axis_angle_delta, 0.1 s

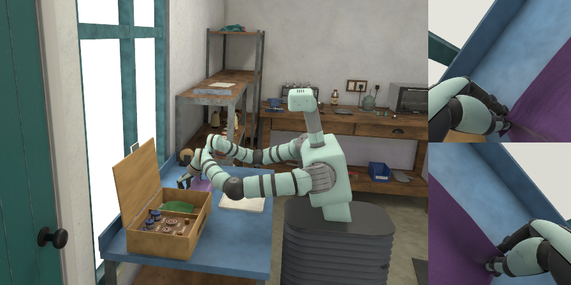R 657 -207 34, -14 0 -99, 99 0 -14, 0, tips 15 37 105, 19 44 106, 2 37 105. L 671 39 34, -13 8 -99, -99 0 13, 0, tips 11 -38 104, 20 -42 105, 2 -39 106. Base. Camera 291 1589 758, 16 -95 -28, -98 -17 3

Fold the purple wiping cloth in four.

right position: 0.8 0.0 -1.1; rotation: 0.11 0.99 0.01 1.6; thumb: 0.0 2.2 -1.0; index: -0.3 -1.6 -0.7; middle: 0.2 -0.7 -0.4
left position: 0.9 0.0 -1.1; rotation: -0.29 0.96 0.01 1.6; thumb: 0.4 -2.1 -0.9; index: -0.5 1.7 -0.8; middle: 0.2 0.9 -0.5
base: 0.0 0.0 0.0
